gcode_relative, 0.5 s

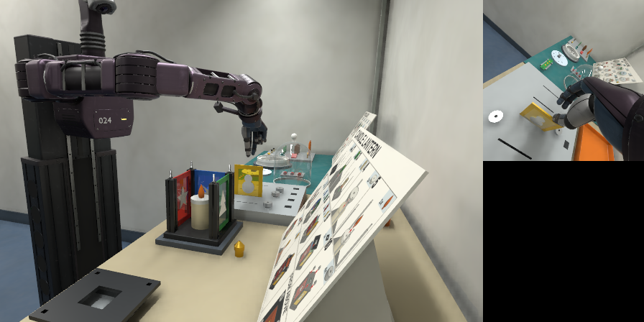R 458 207 134, 0 0 -100, -26 97 0, 17, tips 13 25 105, 20 54 105, 6 54 105, -8 34 56, -18 33 50. Base. Camera 900 -563 287, -51 84 -20, 85 52 2

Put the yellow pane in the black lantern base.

G91 G1 X0.0 Y-2.5 Z-29.4 A0.0 B0.0 C0.0 S16.8
